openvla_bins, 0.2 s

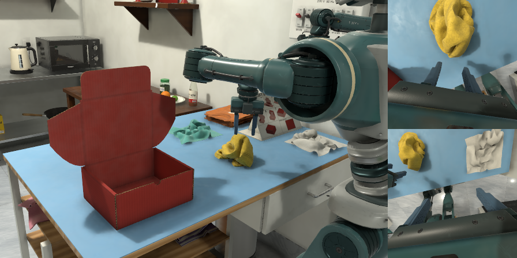R 428 -181 1283, -3 94 33, 77 -19 60, 110. L 181 8 1276, -4 94 34, 100 6 -6, 50. Base. Camera 570, 3 -94 -33

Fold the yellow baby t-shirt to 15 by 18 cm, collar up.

128 128 128 128 128 128 255 127 152 136 128 130 129 116 128 128 128
